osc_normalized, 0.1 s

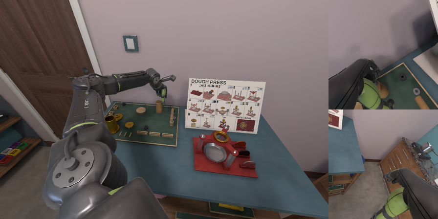R 422 -294 252, 0 0 -100, 100 0 0, 96, tips 15 -12 123, 21 106 124, 4 106 125, -13 107 122, -28 104 102. L 506 586 121, 6 -19 -98, -76 -65 8, 40, tips 15 -6 121, 16 -79 111, 6 -43 75, -10 -41 66, -21 -39 60. Base. Head 51 38. Camera 76 68 574, 50 61 -62, 77 -63 0

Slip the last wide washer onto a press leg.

[0.000, 0.000, 0.000, 0.000, 0.000, 0.000, -1.00, 0.000, 0.000, 0.000, 0.000, 0.000, 0.000, 0.000, 0.000, 0.000, 0.000, 0.000, 0.000, 0.000, 0.000, 0.000, 0.022, -0.072, -0.064, -0.066, -0.081, -0.147, 0.45, 0.000, 0.000, 0.000, 0.002, 0.033, 0.001, 0.000, 0.000, 0.000, 0.000, 0.000, 0.000, 0.000, 0.000, 0.000, 0.000, 0.000, 0.000, 0.000, 0.000]
